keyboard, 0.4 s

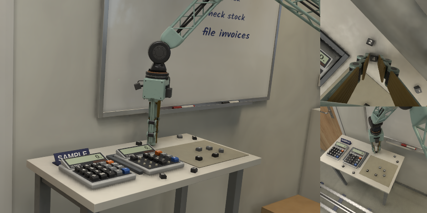R 2 417 1528, 0 100 0, 18 0 98, 28. Base. Camera 1248, 1 19 98, 100 -8 0

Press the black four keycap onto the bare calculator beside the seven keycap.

> x27
